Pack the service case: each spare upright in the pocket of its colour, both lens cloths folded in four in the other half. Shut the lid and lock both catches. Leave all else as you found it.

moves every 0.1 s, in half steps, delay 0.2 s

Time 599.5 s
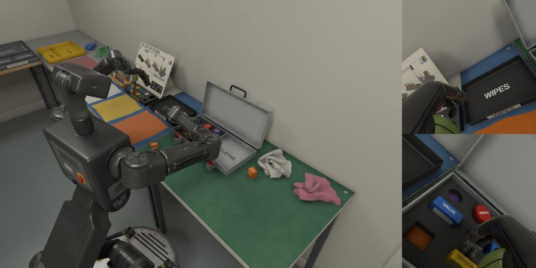C538 R484721533500600500570500571025t515526625i524565625m507565625r490542558l478541552e507671449 L418670573500600499438499421096t515512623i521394624m504394625r487393622l472396602e339663543

Rt500501500r500500503l501498503
Rr500500502l501499503
Rr500500502
Rr500500502
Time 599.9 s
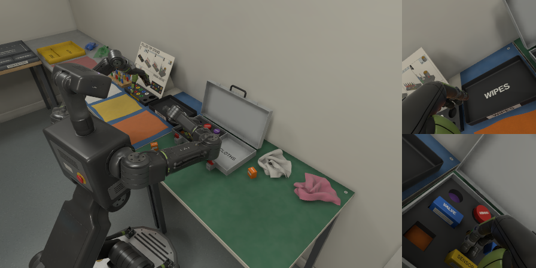C538 R484721533500600500570500571025t515527624i524566625m506566625r490541563l479539557e507671449 L418670573500600499438499421096t515512623i521394624m504394625r487393622l472396602e339663543

R499494498t500494500i500506500m500506500l500500501
R499476498t500490500i500510500m500510500r500499501e499496502
R501454498500504500500t500491500m500509500e499486504
R501432496500506500500e500472508
R504420493500506500500
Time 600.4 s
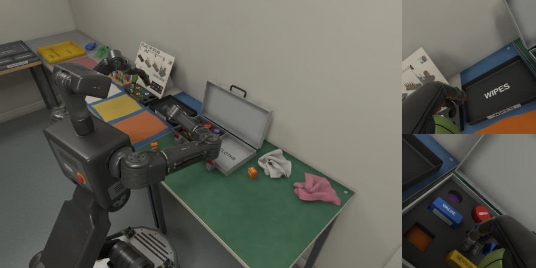C538 R483719533500600500570500571035t515522625i524572625m506572625r490541566l479539559e507670449 L418670573500600499438499421096t515512623i521394624m504394625r487393622l472396602e339663543

R520432476500508500500
R541452460500510500500
R561476442500510500500
R571490433500508500500
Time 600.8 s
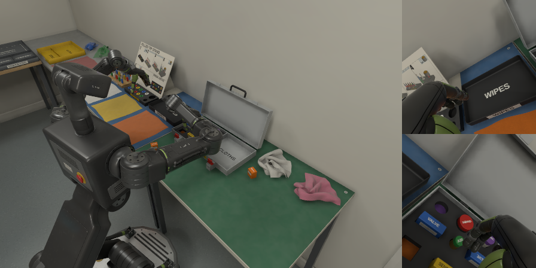C538 R485704531500600500574500567045t515517625i524576625m506577625r490540566l479539559e509663449 L418670573500600499438499421096t515512623i521394624m504394625r487393622l472396602e339662543

R575496427500508500500
R575498427500508500500
R573500428499508502500
R573500428499508502500e526506420
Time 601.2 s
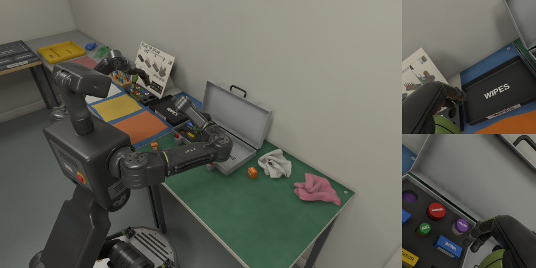C538 R500701518501600500578499562045t515517625i524576625m506577625r490540566l479539559e518662435 L418670573500600499438499421096t515512623i521394624m504394625r487393622l472396602e339662543

R573498428500510500500
R575498427500510500500
R576498429500508500500
R573498428500508500500
